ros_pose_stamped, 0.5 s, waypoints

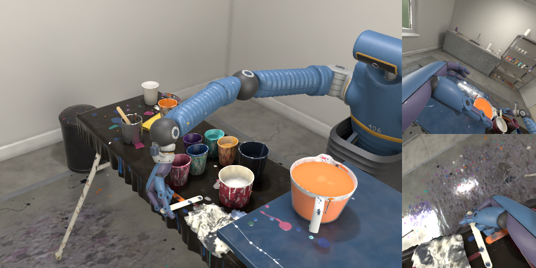R 1140 -63 15, -1 82 -57, 52 -48 -70, 0, tips 22 47 143, 14 50 142, 7 36 67, -9 36 58. L 686 411 514, 57 -72 -40, -77 -63 5, 116, tips 15 27 139, 23 -111 142, 6 -111 142, -11 -111 137. Camera 1629 625 809, -55 -65 -53, -78 63 3
right_pose: {position: {x: 1.1403, y: -0.0632, z: 0.0154}, orientation: {x: -0.851, y: -0.243, z: -0.124, w: 0.449}}
right_gripper: {position: 0.0000}
right_thumb: {thumb_x: 0.0224, thumb_y: 0.0472, thumb_z: 0.1434}
right_index: {index_x: 0.0144, index_y: 0.0499, index_z: 0.1421}
right_middle: {middle_x: 0.0069, middle_y: 0.0361, middle_z: 0.0666}
right_ring: {ring_x: -0.0087, ring_y: 0.0358, ring_z: 0.0582}
left_pose: {position: {x: 0.6855, y: 0.4115, z: 0.5138}, orientation: {x: 0.761, y: -0.344, z: 0.487, w: 0.254}}
left_gripper: {position: 0.1162}
left_thumb: {thumb_x: 0.0151, thumb_y: 0.0268, thumb_z: 0.1388}
left_index: {index_x: 0.0231, index_y: -0.1109, index_z: 0.1422}
left_middle: {middle_x: 0.0060, middle_y: -0.1108, middle_z: 0.1421}
left_ring: {ring_x: -0.0105, ring_y: -0.1115, ring_z: 0.1375}

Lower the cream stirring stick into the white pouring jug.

right_pose: {position: {x: 1.1402, y: -0.0649, z: 0.0090}, orientation: {x: -0.851, y: -0.242, z: -0.124, w: 0.449}}
right_thumb: {thumb_x: 0.0177, thumb_y: 0.0656, thumb_z: 0.1381}
right_index: {index_x: 0.0190, index_y: 0.0254, index_z: 0.1300}
right_middle: {middle_x: 0.0069, middle_y: 0.0369, middle_z: 0.0660}
right_ring: {ring_x: -0.0087, ring_y: 0.0352, ring_z: 0.0582}
left_pose: {position: {x: 0.6859, y: 0.4119, z: 0.5135}, orientation: {x: 0.761, y: -0.345, z: 0.487, w: 0.254}}
